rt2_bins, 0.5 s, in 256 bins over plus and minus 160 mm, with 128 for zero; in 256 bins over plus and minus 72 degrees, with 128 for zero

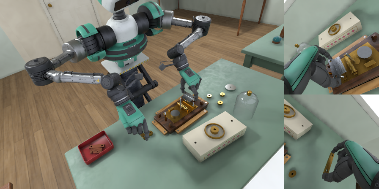R 578 -270 148, -1 0 -100, 100 -1 -1, 46, tips 15 5 124, 15 87 126, 6 46 63, -10 43 56, -22 42 51. L 518 57 89, 1 0 -100, -100 0 -1, 46, tips 15 -5 125, 14 -86 125, 6 -44 63, -10 -43 56, -22 -42 51. Base. Camera 966 -426 674, -68 35 -64, 56 81 -16

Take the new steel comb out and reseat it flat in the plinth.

0 128 128 128 128 128 128 173 128 128 128 128 128 128 128 128 128 128 128 128 128 128 128 129 127 119 127 128 128 174 128 128 128 128 128 128 128 128 128 128 128 128 128 128 128 128 128 128
